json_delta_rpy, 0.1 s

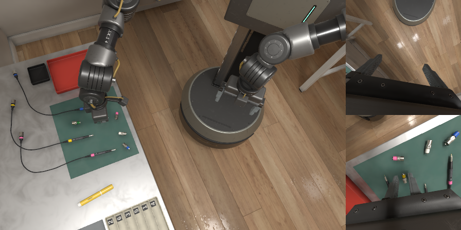R 626 -446 31, 0 -1 -100, 82 57 -1, 25. L 456 -31 164, 0 0 -100, 0 100 0, 110. Camera 930 -140 996, -39 -7 -92, -37 92 9

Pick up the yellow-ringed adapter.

{"right": {"position": {"x": -0.2, "y": 1.0, "z": -1.5}, "rotation": {"roll": 0.0, "pitch": 0.0, "yaw": -0.8}}}
